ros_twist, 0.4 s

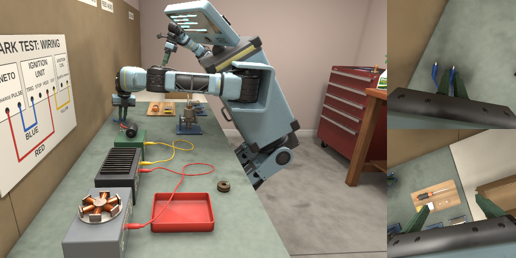R 403 -412 266, 30 -3 -95, -9 -100 0, 110. L 613 -73 15, 14 -9 -99, -94 -31 -11, 11. Base. Camera 347 1191 436, -8 -93 -35, -100 7 4

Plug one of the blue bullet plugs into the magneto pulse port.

right_twist: {linear: {x: 0.007, y: 0.010, z: -0.005}, angular: {x: 0.00, y: 0.00, z: -0.02}}
right_gripper: {position: 0.110}
left_twist: {linear: {x: -0.003, y: 0.000, z: 0.013}, angular: {x: 0.00, y: 0.01, z: 0.02}}
left_gripper: {position: 0.000}
cmd_vel: {linear: {x: 0.000, y: 0.000}, angular: {z: 0.000}}
